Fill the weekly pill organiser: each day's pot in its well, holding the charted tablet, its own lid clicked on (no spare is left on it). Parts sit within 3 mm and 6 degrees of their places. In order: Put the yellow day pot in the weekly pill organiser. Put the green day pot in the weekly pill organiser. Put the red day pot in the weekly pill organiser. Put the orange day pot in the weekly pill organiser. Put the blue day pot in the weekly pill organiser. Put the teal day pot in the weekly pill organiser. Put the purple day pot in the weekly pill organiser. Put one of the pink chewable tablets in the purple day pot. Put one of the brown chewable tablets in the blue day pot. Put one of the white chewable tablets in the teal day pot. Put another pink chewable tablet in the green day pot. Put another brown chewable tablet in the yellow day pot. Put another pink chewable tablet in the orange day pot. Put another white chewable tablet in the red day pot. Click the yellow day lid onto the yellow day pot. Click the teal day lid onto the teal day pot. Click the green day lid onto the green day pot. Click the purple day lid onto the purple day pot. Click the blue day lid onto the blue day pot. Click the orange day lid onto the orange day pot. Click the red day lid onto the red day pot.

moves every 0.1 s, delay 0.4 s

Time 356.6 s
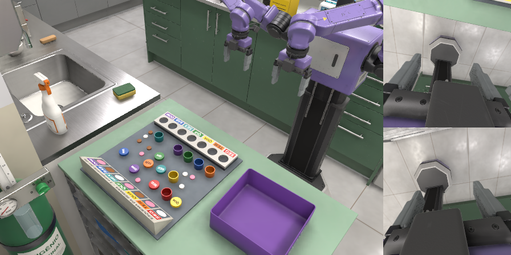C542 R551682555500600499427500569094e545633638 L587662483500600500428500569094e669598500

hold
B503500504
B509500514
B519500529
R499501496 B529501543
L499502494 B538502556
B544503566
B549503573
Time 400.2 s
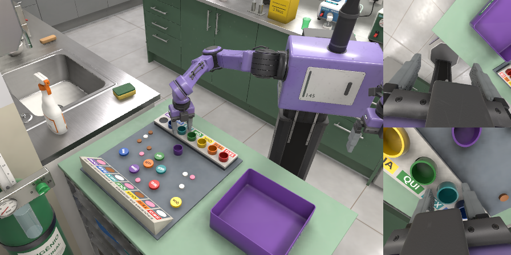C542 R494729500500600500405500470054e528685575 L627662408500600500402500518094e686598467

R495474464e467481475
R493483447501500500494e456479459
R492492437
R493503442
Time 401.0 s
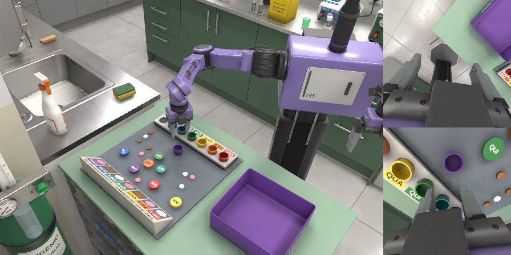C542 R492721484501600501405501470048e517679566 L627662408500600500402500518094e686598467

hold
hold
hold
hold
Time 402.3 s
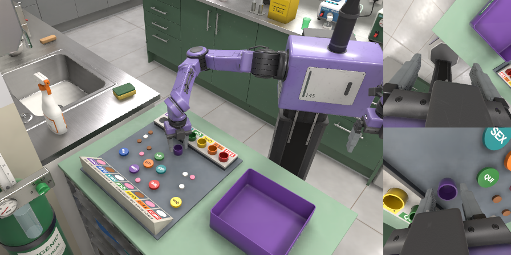C542 R491730476500600500405500470048e511677557 L627662408500600500402500518094e686598467

hold
hold
R501498500
R501486500
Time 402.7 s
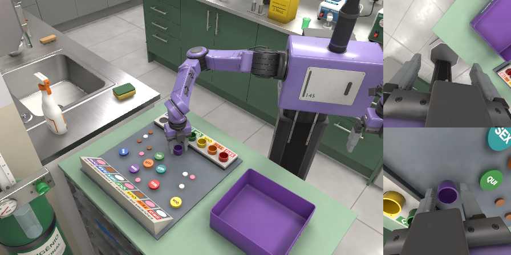C542 R491732476500600500405500470037e511677557 L627662408500600500402500518094e686598467

R500473502
R494462514e505500509
R488460530e512504519
R481469549e521510529
R475482563e528513535
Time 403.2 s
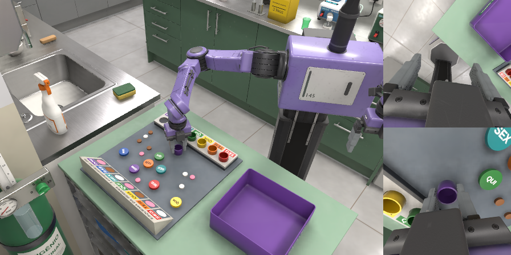C542 R491731476500600500405500470037e511677557 L627662408500600500402500518094e686598467

R472492571e533515537
R470497574e535516534
R472500571
R475502565
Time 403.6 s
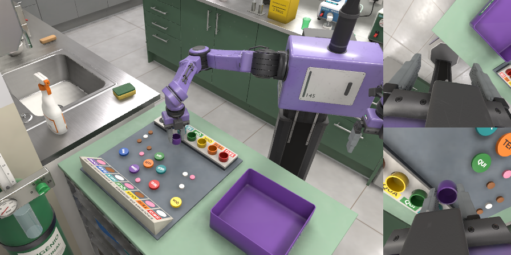C542 R488720482500600499405500470037e514678562 L627662408500600500402500518094e686598467

R480505551
R486507537
R492507522
hold
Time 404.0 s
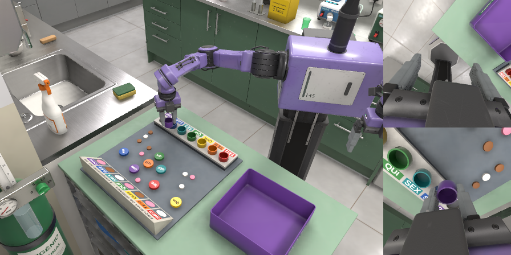C542 R480718503500600499405500470037e524682572 L627662408500600500402500518094e686598467

hold
hold
R500500500
hold
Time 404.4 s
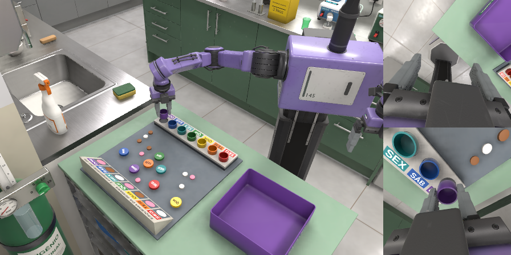C542 R474720517500600500405500470037e530685576 L627662408500600500402500518094e686598467

R500501500
R500506500
R500512501
R500516501
R500517501
R500515501e504505501
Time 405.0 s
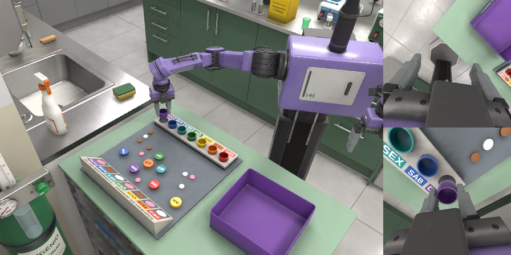C542 R474720518500600500405500470037e530686577 L627662408500600500402500518094e686598467

R500513501e503501502
R501510500
R501508500
hold
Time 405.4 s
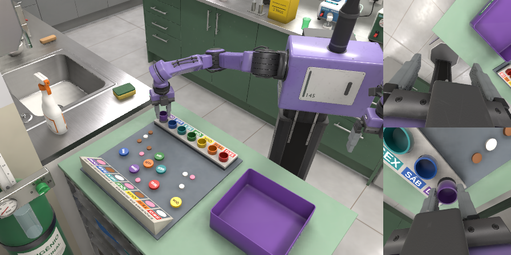C542 R474725518500600500405500470037e531688576 L627662408500600500402500518094e686598467

R500502500
hold
hold
R500500500500500500517
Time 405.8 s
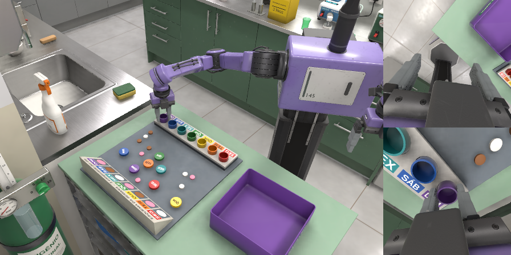C542 R474728518500600500405500470037e532689577 L627662408500600500402500518094e686598467

hold
hold
hold
R500498500
R500488500
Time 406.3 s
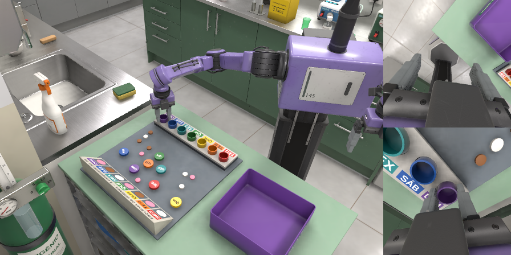C542 R474729518500600500405500470039e532689577 L627662408500600500402500518094e686598467

R499476497
R495467486
R489466471500501500474e470476484
R482474454
R477485442500502500500
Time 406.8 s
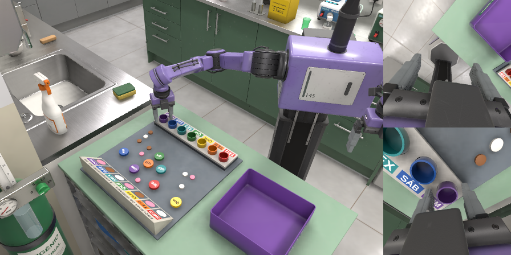C542 R474728518500600500405500470054e532688577 L627662408500600500402500518094e686598467

R474494435500502500500
R473499432500502500500
R473502431500502500500
R473506433
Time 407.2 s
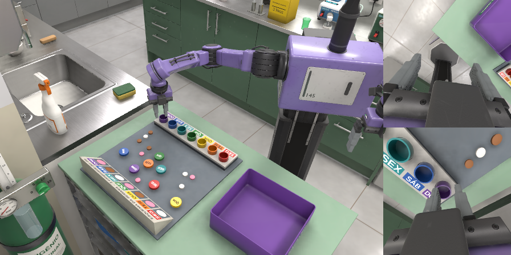C542 R471719512500600500404500470028e525681574 L627662408500600500402500518094e686598467

R475513439499502501500
R478520447
R485525463
R490525478499501502500
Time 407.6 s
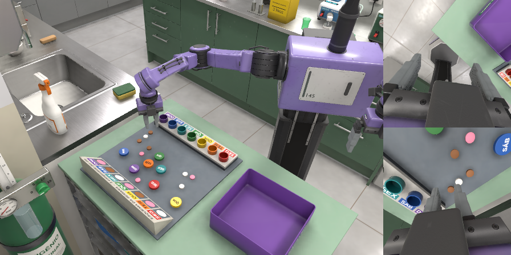C542 R463717492501600501404501472028e511675559 L627662408500600500402500518094e686598467

R495519490
hold
hold
R500502500500500500500
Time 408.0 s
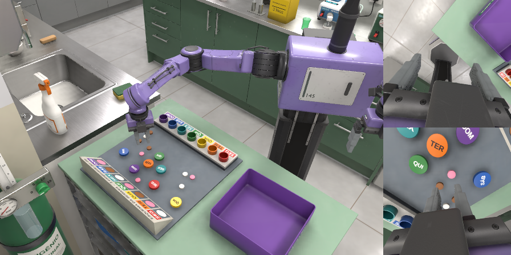C542 R456722475501600500404501474028e504668543 L627662408500600500402500518094e686598467

hold
hold
R500508501
R500516501
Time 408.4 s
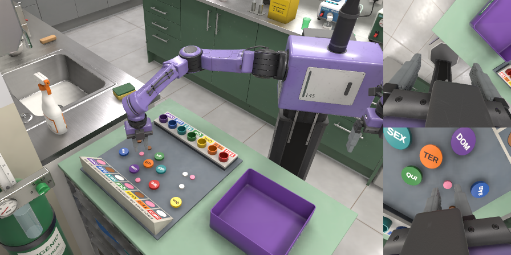C542 R455727472500600500403500474028e503668541 L627662408500600500402500518094e686598467

R499521501
R499520501
R499514501
R500507501
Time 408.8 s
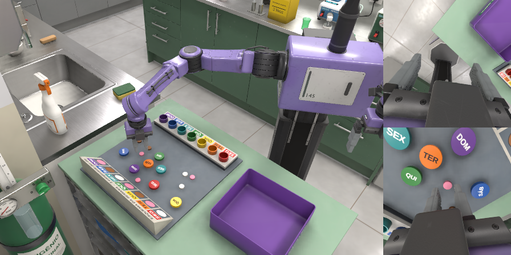C542 R455728472500600500403500474028e503668541 L627662408500600500402500518094e686598467

hold
R501500500500500500487
hold
hold
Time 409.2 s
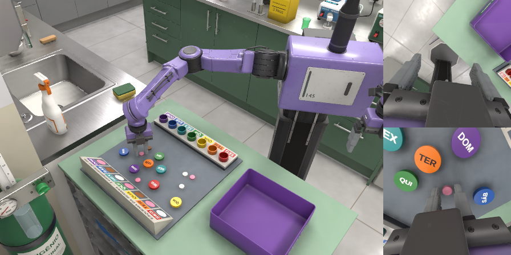C542 R455734472500600500403500474028e503668540 L627662408500600500402500518094e686598467

hold
R500498500
R500488500
R501476502
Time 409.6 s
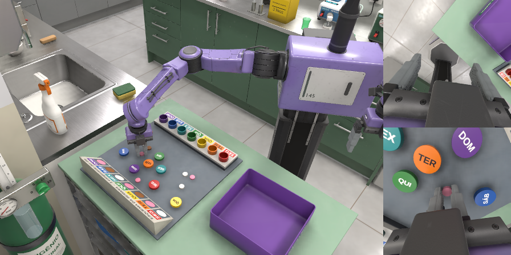C542 R455734472500600500403500474018e503668540 L627662408500600500402500518094e686598467

R505464511
R510459524
R517467540e516521539
R522479553
R525490562
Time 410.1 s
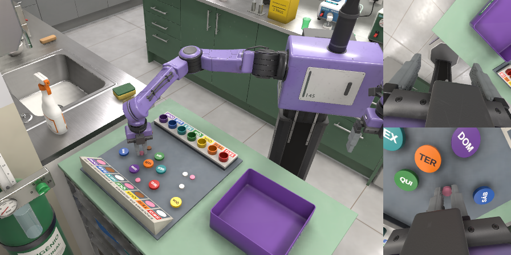C542 R455732472500600500403500474018e503668541 L627662408500600500402500518094e686598467

R527497566
R528499567
R528500567e542517550
R527500562e542514544
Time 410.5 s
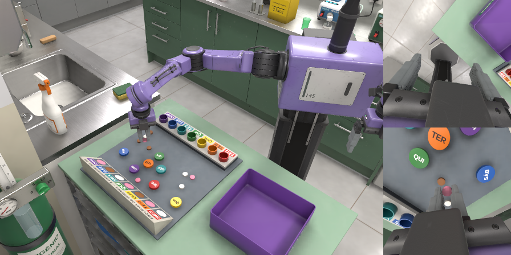C542 R459721482500600500403500474018e507673551 L627662408500600500402500518094e686598467

R524501555e540512537
R518504542e532509527
R513507529e523508517
R508507517
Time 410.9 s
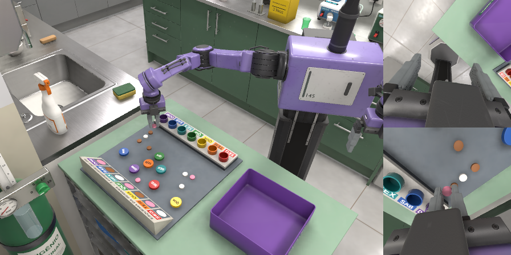C542 R467720502499600500403499474018e518679567 L627662408500600500402500518094e686598467

R504505508
hold
hold
hold
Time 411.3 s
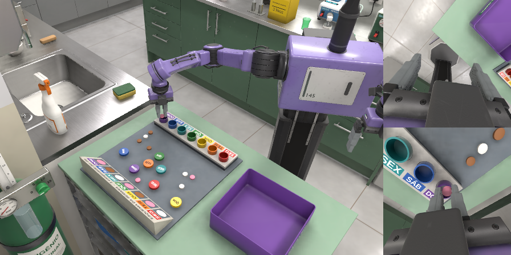C542 R473721516500600500403500474018e529683577 L627662408500600500402500518094e686598467

R500502500
R499504501
R499506501
R500507501
R500506500
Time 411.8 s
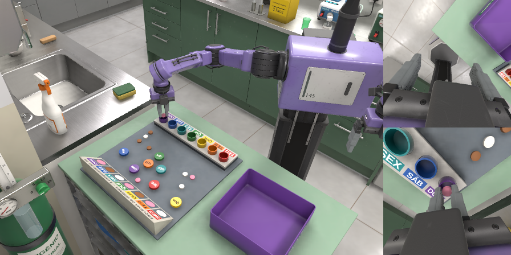C542 R474722518500600500403500474018e531684578 L627662408500600500402500518094e686598467

R500504500500500500512
hold
hold
hold
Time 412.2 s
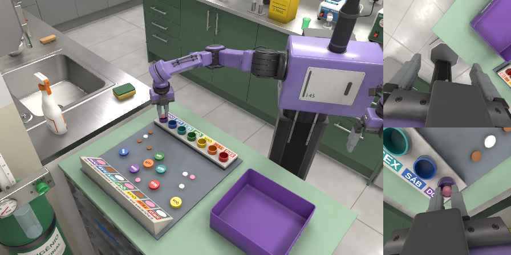C542 R474724518500600500403500474018e531684578 L627662408500600500402500518094e686598467

R501499500
R501494500
R501490500
R500490500
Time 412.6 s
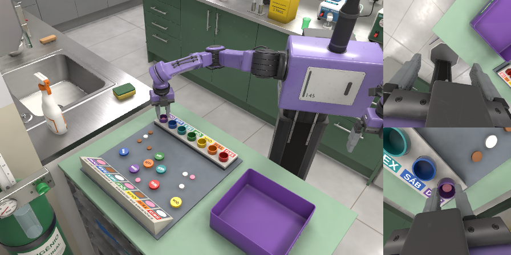C542 R474725518500600500403500474030e531685578 L627662408500600500402500518094e686598467

R500493499
hold
hold
hold
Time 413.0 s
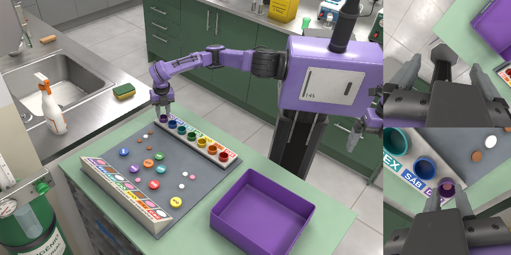C542 R474724518500600500403500474030e531684578 L627662408500600500402500518094e686598467

R493500493500506500500
R486500485500512500500
R479500476500518500500e475491481
R475500471500521501500e472490477
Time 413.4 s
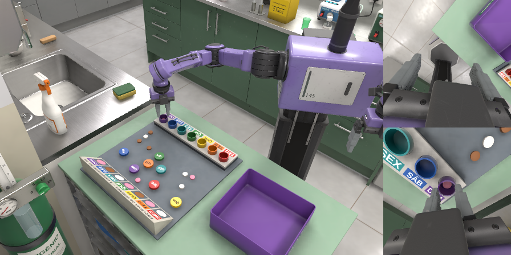C542 R474722518500600500403500474030e530683578 L627662408500600500402500518094e686598467

R473502469500523501500e472492474
R474506470500523501500
R479511476500521501500
R485515484499517501500
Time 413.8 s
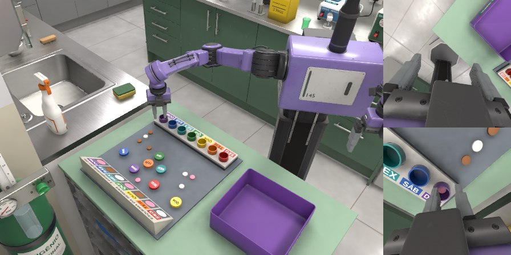C542 R470722514501600500401501486030e527681575 L627662408500600500402500518094e686598467

R492513491
hold
R499503498500502500500
R500501500
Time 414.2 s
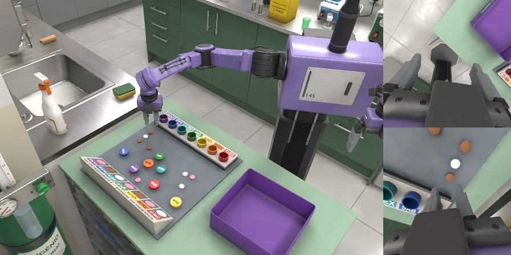C542 R462724505500600501400500510030e518679568 L627662408500600500402500518094e686598467

hold
hold
R500509501
R500517501
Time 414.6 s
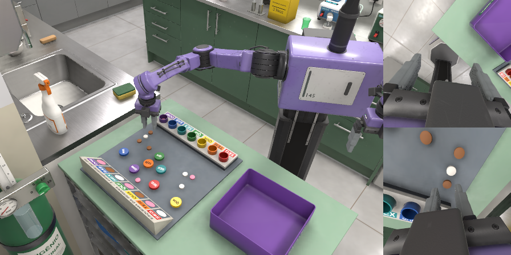C542 R461727504500600500401500516030e517679566 L627662408500600500402500518094e686598467

R501521501
R501520500
R500514500
hold
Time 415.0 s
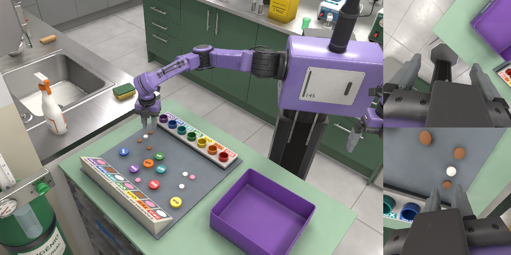C542 R461728504500600500401500516030e517678566 L627662408500600500402500518094e686598467

hold
R501500500500500500485
hold
hold
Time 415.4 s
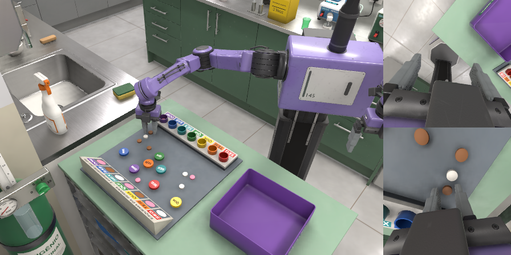C542 R461734504500600500401500516030e517680566 L627662408500600500402500518094e686598467

hold
R500498500
R500489500
R501478500e500498501
